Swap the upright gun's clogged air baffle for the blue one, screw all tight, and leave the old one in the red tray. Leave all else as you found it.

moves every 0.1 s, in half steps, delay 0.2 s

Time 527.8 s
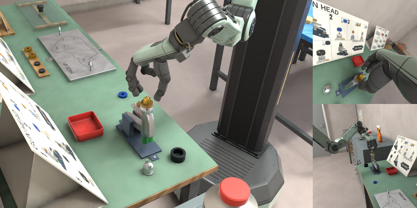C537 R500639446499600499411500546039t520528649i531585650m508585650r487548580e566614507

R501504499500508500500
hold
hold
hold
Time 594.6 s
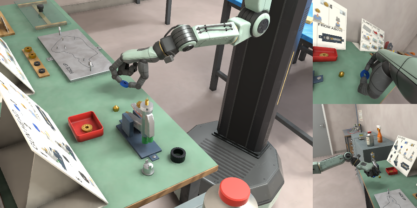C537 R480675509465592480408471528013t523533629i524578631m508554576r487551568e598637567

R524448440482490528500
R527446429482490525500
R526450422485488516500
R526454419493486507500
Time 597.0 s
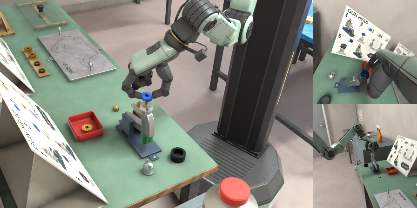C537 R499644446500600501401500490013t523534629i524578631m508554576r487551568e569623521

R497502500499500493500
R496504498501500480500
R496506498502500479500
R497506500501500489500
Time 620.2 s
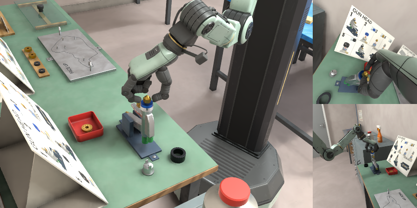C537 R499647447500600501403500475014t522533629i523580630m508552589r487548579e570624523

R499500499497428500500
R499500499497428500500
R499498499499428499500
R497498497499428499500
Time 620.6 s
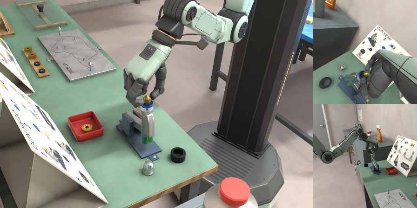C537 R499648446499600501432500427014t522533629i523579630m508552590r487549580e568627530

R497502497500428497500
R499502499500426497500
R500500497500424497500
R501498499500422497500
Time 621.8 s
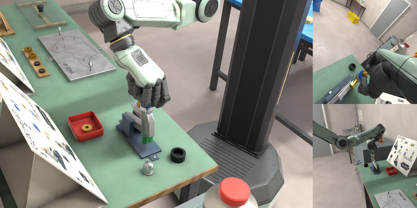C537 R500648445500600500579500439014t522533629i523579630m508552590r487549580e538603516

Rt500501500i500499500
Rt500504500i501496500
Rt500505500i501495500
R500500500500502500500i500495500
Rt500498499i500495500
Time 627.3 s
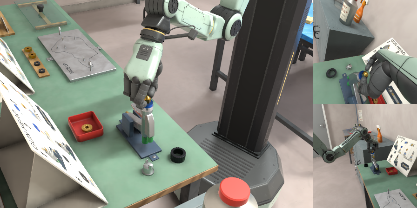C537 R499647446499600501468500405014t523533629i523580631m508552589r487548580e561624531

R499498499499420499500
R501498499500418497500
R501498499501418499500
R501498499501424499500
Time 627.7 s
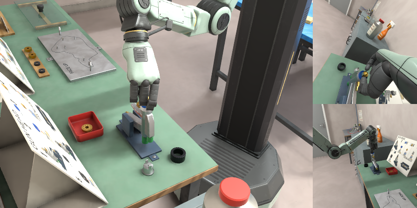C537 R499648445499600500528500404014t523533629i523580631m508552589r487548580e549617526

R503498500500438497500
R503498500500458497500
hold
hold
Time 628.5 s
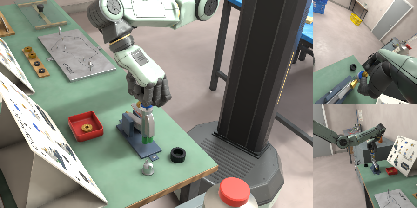C537 R500647445500600500580500440014t523533629i523580631m508552589r487548580e537601515

Rt500505500i501495500
R499500501501502501500i501495500
Rt499499500i500495500
Rt500497500i500495500
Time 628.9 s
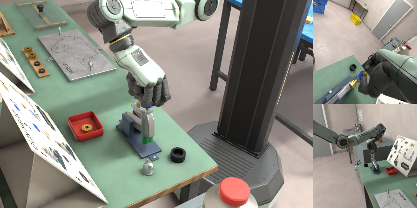C537 R500647445500600500580500440009t523536629i524576631m508552589r487548580e537601515

R501500499500504500500t500497500i500495500
R500500500500520500500t500501499i500499499
R499500501500538500500t501505498i501497497m500500498r500500497
R497500503500558500500t500508497i501494496m500500496r500500496
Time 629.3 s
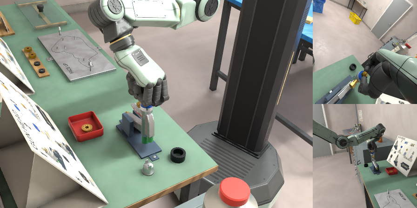C537 R500647445500600500577500437008t522534629i524571631m508552589r487548580e537602515

R496500501500576500500t501508497i501493496
R499500501499582501500t501508497i502491496m500500496r500500496
R500500503499582501500m500500496
R500500503500580500500m500500496r500500497
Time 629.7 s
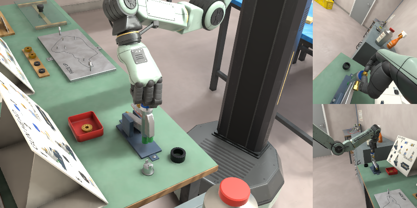C537 R499647445500600501538501408005t523537628i524571630m508552585r487548576e544612522

R500502503500576500500m500500496r500501497
R501502501500574500500m500500496r500501497
R503500503501574501500
R503500503501572501500m500501497r500501497
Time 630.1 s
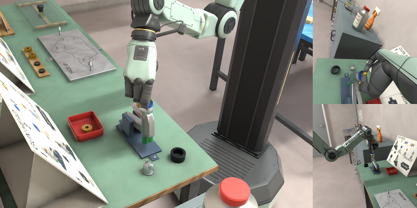C537 R499647446501600500479500402005t523537628i525571630m508552580r487549571e557622530

R503502500501572501500
R503502500501572501500
R503502500501570501500m500501499r500502499
R503502500503572500500
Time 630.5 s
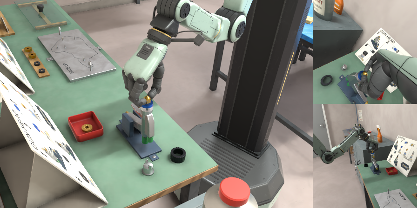C537 R499647446501600499430500429006t523538628i525571631m508553577r487550568e566626531

R504502499503574500500
R504502499503576500500
R504502499503578500500
R503502497503580500500
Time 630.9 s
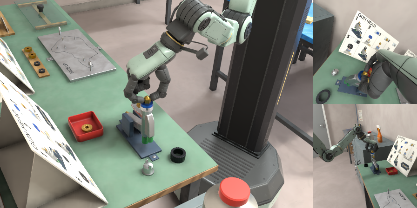C537 R499647447500600499402500478006t523538628i525571631m508554576r487552567e570626526

R503502497501582499500
R503502497503576497500
R503502497504566499500
R502500496504548499500
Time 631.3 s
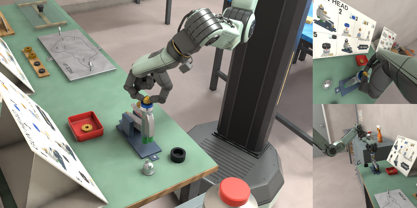C537 R500647447499600498408500538006t523538628i525571630m508554576r487552567e569619514

R502500496503522497500
hold
hold
R500500500500500500500
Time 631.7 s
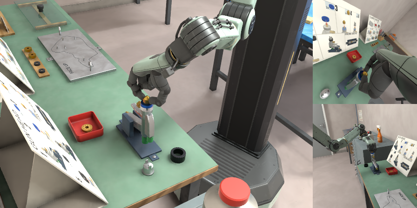C537 R500647447499600500422500563006t522538628i525571631m508554576r487552567e565612505

hold
hold
hold
R500500500500500500500
hold
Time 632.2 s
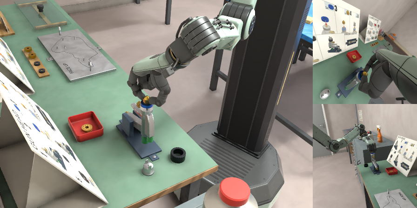C537 R500647447499600499423500563006t523538628i525571631m508554576r487552567e565612506

hold
hold
R499500499500498497500t501505498i501493496
R499500496t500502499i500498499
R500500497501498499500t500499500i500501500
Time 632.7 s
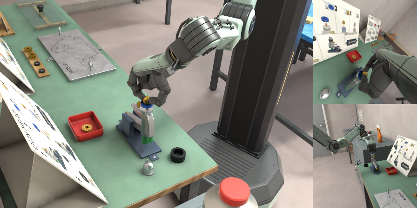C537 R500647447499600499423499563006t523538628i525571631m508554576r487552567e565612506

hold
R499502499t500499500i500501500
R499502499500496500500t500499500
R500500500500476500500t500496500i500503500
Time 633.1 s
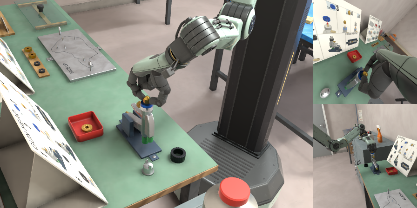C537 R500647447500600500422500562008t522537628i525573631m508554576r487552567e565612505

R499500501500456500500t500493502i499507500m500499504r500498503
R499500501499438499500t500496500m500499507r500497507
R499500501499424499500t500500499m500500507r500497508
R497500500499420501500t500503500m500500507r500499507
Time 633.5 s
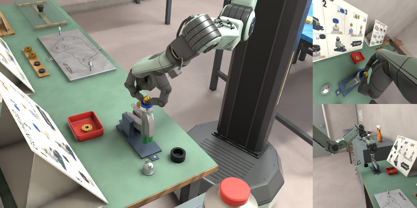C537 R500648447500600500412500547014t522532629i524576631m508554577r487551568e567615509

R497500500499420501500t500502500m500499506r500500505
R497500500500422500500m500499505
R497500500499424499500r500500502
R499502499497424500500
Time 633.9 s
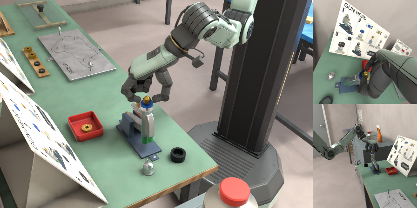C537 R499647447500600501401500489015t522533629i524580631m508553587r487549578e570624522

R499500499497426500500
R499500499499428499500
R499500499499428499500
R499500499499428499500
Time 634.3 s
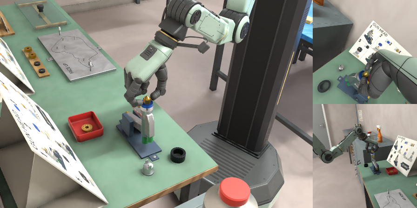C537 R499648446500600501423500436014t522533628i524580631m508552589r487549580e568627530

R500500497499428499500
R500500497499426499500
R500500497500426497500
R499500499500422497500
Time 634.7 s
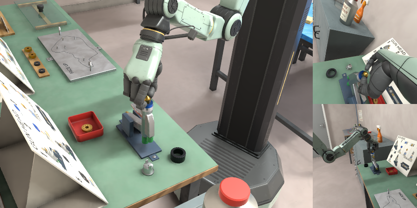C537 R499648446499600501469500405014t522533628i524580631m508552589r487549580e561624531

R499500499500420497500
R501498499500418497500
R503498500500416497500
R503498500500424497500
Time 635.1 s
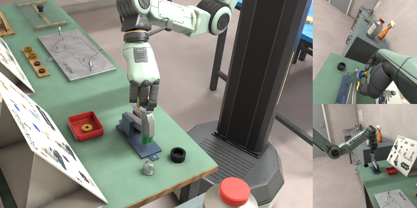C537 R499648445499600500527501404014t522533628i524580631m508552589r487549580e549617526

R501498499500440497500
R501496499501460499500
R501498501501482499500
R501498501
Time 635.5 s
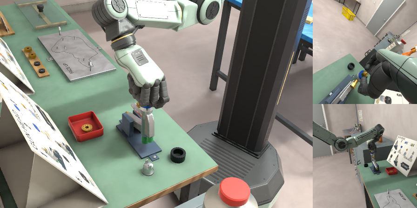C537 R499648445500600499575500434014t522533628i524580631m508552589r487549580e538604517

hold
hold
Rt500503500i500496499
Rt500505500i500494499
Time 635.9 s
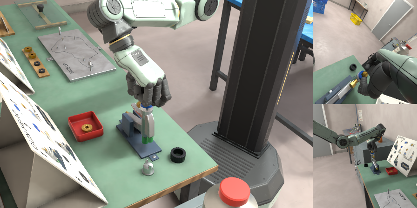C537 R500647445500600500580500440014t522533628i524580631m508552589r487549580e537601515

R500500500i500495500
Ri501495500
R500500500501502501500t500497500i501495500
R500500500501504501500i501495500
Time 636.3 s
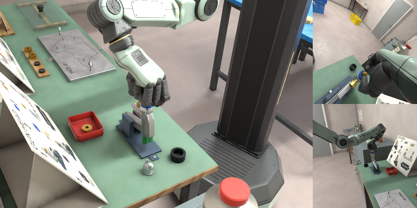C537 R500647445500600500580500440008t522536629i524575630m508552589r487549580e537601515

R500500500500520500500t500500499i500499499
R499502501500538500500t500505498i500497497m500500497r500500497
R497502503500558500500t501509497i501494496m500500496r500500496
R497500503500576500500i501493497m500500496
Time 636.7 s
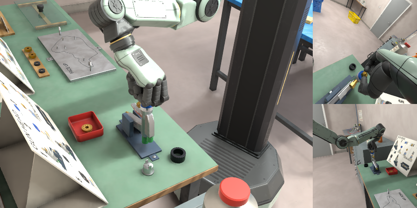C537 R500647445500600501575501434008t522535628i525571631m508552589r487549580e538603516

R499500501500582500500t501507498i502491497m500500496r500500497
R500500503499582501500m500500496r500500497
R500502503499580501500t500508498m500500496r500500497
R500502503500576500500i501491495m500500496r500501497
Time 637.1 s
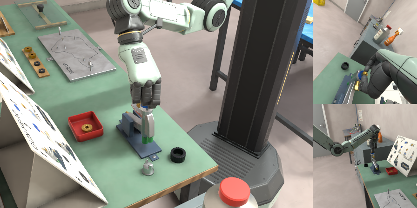C537 R499648445500600501531501405005t522538628i524571630m508552584r487549575e547615525

R501502501500574500500t501508497m500500496r500501497
R501502501501574501500
R501502501501572501500m500501498r500501497
R503502503501572501500
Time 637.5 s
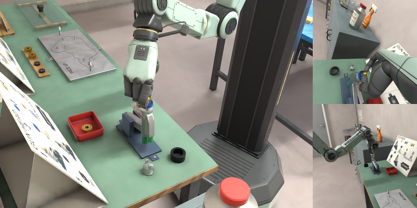C537 R499647446501600500472500404005t522538628i524571631m508552579r487550571e559624531

R503502500501572501500
R503502500501572501500m500501499r500501499
R503502500501572501500
R503502500503574500500
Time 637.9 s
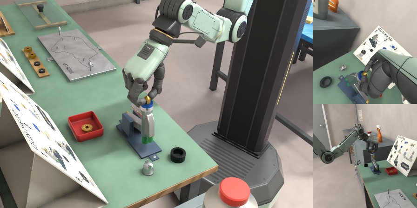C537 R499647446501600499425500434006t522538628i524571631m508553577r487551568e567627530

R504502499503576500500
R504502499503578500500
R504502499503580500500
R503502497504582499500
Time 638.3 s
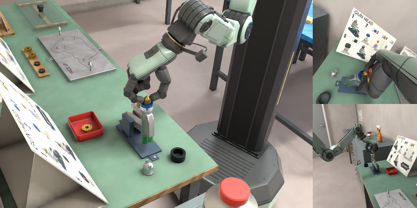C537 R499648447500600499401500485006t522538628i524571631m508554576r487551568e570625523

R503502497503576497500
R503502497501566499500
R503502497503546500500
R502500496504522499500
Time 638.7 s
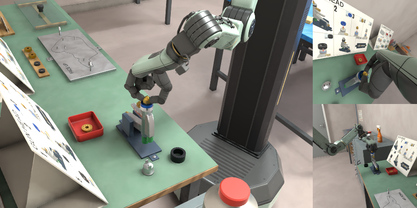C537 R500648447500600499411501545006t522538628i524571631m508554576r487551568e567616511

R500500497
hold
hold
R500502497t500504498i501495497
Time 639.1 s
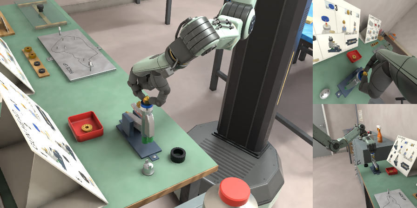C537 R500648447499600500423500563006t522538628i524571631m508554576r487551568e565612505

Rt500501500i500499500
R500502497500496497500t500499500i500501500
hold
Rt500499500i500501500
R500500500500496500500t501498500i500501500
R500500500500478500500t500494501i499505500
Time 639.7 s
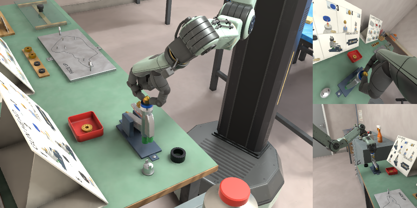C537 R500648447500600500422500562008t521537628i524572631m508554576r487551568e565612505

R500500500500456500500t501493501i499507499m500499506r500498505
R499500501500436500500t500497500m500500507r500497508
R499500501500424500500t501502500m500500507r500497508
R497500500499420501500m500500507r500499506
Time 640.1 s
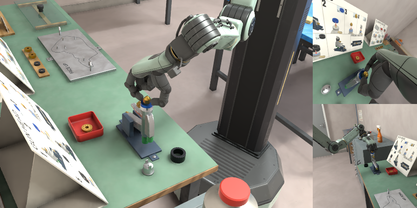C537 R500648447500600500412501547016t522531629i523577631m508554578r487551569e567615509

R497500500499420501500t500502500m500499506r500500504
R497502500500422500500
R499500499499424499500
R499500499497424500500m500500501r500500501
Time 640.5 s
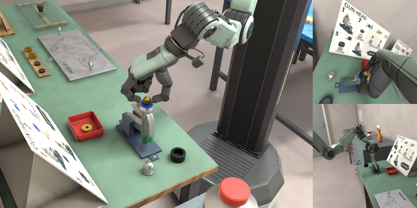C537 R499648447500600501401500489015t523533629i523580630m508553588r487548578e570624522

R499500499497426500500
R499502499499428499500
R497500497499428499500
R497498497499428499500
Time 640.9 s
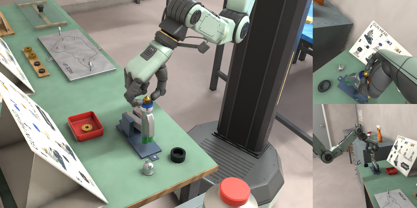C537 R499648446500600501423500436015t522533629i523580630m508553589r487548580e568627530

R499500499499428499500
R499500499499428499500
R500500497500426497500
R500500497500422497500
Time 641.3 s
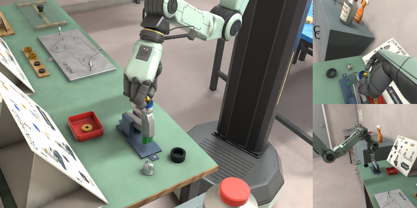C537 R499648446499600501469500405015t522533629i523580630m508553589r487548580e561624531

R501500499500418497500
R501498499500418497500
R501498499500418497500
R501498499500424497500
